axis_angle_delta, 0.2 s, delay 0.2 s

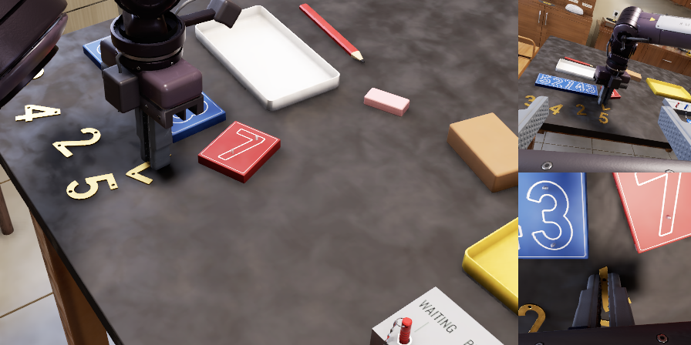R 643 -115 13, -6 3 -100, -45 -89 0, 7. L 419 167 234, 72 -68 -17, -64 -73 24, 110. Camera 101 -466 561, 68 29 -67, 38 -92 -1

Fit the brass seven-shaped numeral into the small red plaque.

right position: 0.0 0.0 0.8; rotation: -0.01 0.01 -1.00 8.1; gripper: 0.4
left position: 0.0 0.0 0.0; rotation: 0.72 -0.62 0.30 0.1
